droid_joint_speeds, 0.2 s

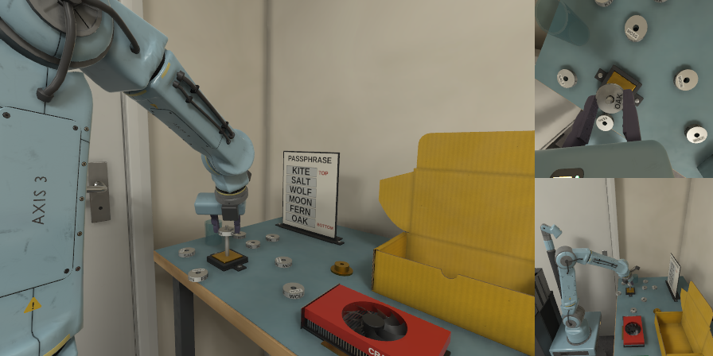R joints 3 0 24 120 7 42 133, 436 186 936, 32 32 -89, 71 -70 0, 36. Torso joints 318. Base. Camera 74 -295 1125, 69 71 -12, 72 -69 1

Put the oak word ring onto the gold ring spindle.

[-0.03, 0.15, 0.02, 0.25, 0.17, -0.45, 0.04, 1.00, 0.000, 0.000, 0.000, 0.00]
